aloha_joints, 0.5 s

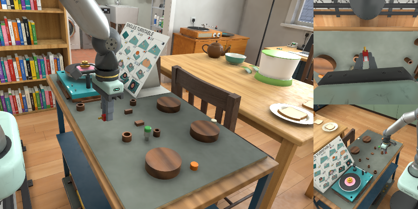R joints 8 10 5 135 -2 36 -6, 381 -17 893, 0 0 -100, -9 100 0, 15. Torso joints 469. Base. Camera 155 -609 1249, 51 74 -44, 85 -53 8
[0.137, 0.170, 0.094, 2.351, -0.027, 0.620, -0.112, 0.13, 0.469, 0.000, 0.000, 0.000]

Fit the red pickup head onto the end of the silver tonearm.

[0.076, 0.078, 0.253, 2.336, -0.034, 0.727, -0.628, 0.00, 0.469, 0.000, 0.000, 0.000]
